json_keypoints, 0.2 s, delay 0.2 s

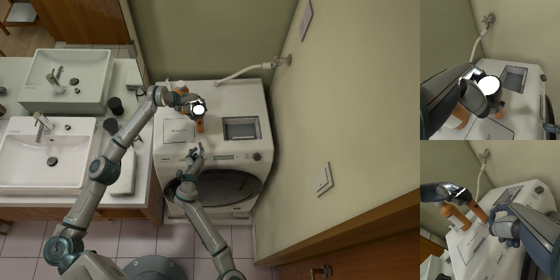R 631 156 83, 31 88 -35, 93 -36 -7, 0, tips 32 78 94, 29 110 115, 5 29 74, -8 26 68, -19 28 64. L 781 215 145, 5 -46 -89, -100 3 -8, 43, tips 13 -19 122, 21 -80 123, 4 -74 123, -12 -72 120, -28 -74 108. Camera 285 -224 1189, 36 28 -89, 63 -78 2
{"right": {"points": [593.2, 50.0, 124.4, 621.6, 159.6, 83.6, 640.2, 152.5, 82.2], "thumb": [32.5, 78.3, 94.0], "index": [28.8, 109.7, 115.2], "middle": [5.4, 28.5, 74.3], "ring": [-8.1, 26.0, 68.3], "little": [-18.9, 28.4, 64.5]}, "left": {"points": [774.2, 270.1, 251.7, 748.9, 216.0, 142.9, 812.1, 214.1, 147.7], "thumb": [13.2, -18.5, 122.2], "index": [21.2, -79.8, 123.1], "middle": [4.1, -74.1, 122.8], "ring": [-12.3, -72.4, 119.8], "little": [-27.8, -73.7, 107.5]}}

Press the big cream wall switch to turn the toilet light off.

{"right": {"points": [582.4, 14.7, 172.8, 627.8, 111.3, 117.2, 645.2, 101.4, 117.8], "thumb": [32.5, 78.2, 93.9], "index": [28.8, 109.8, 115.1], "middle": [5.4, 28.5, 74.2], "ring": [-8.8, 25.8, 68.1], "little": [-18.7, 28.7, 65.1]}, "left": {"points": [773.7, 269.6, 250.2, 743.5, 215.6, 141.0, 816.8, 213.4, 146.5], "thumb": [13.0, -11.4, 121.4], "index": [21.4, -85.6, 123.0], "middle": [4.1, -80.2, 121.9], "ring": [-12.3, -79.5, 119.8], "little": [-27.8, -79.9, 106.5]}}
